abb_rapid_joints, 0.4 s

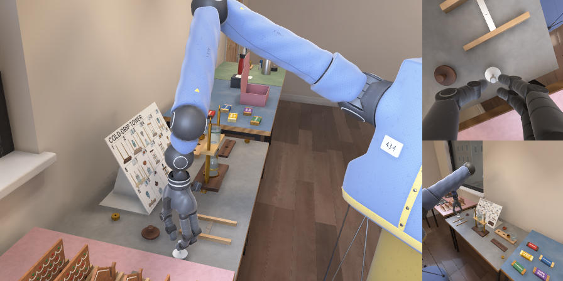R joints -56 145 38 115 -51 13 53, 698 -262 67, -1 0 -100, -31 95 0, 19, tips 0 -21 177, 15 20 178, -15 20 178. Torso joints 555. Base. Camera 1035 493 744, -45 -80 -40, -88 47 6
MoveAbsJ [-56.3,145.4,37.6,114.6,-51.2,13.1,53.2], vmax, fine, tool0;
g_MoveTo 19.0;
Set_thumb [0.0,-21.4,176.7];
Set_index [15.2,20.3,177.9];
Set_middle [-15.2,19.9,178.0];
Set_torso [554.6];
Set_base [0.0,0.0,0.0];

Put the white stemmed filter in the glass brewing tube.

MoveAbsJ [-56.9,145.4,37.3,114.4,-50.7,12.3,53.2], vmax, fine, tool0;
g_MoveTo 4.1;
Set_thumb [0.0,-13.1,176.7];
Set_index [15.2,12.4,177.9];
Set_middle [-15.2,12.1,177.9];
